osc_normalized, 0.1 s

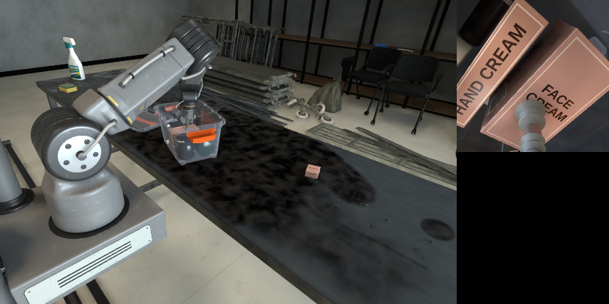R 529 289 58, -4 9 -99, -63 77 10, 40. Base. Camera -54 -548 518, 61 63 -48, 73 -69 2

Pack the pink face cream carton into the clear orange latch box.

[-0.007, -0.005, 0.049, 0.000, 0.000, 0.000, -1.00, 0.000, 0.000, 0.000]
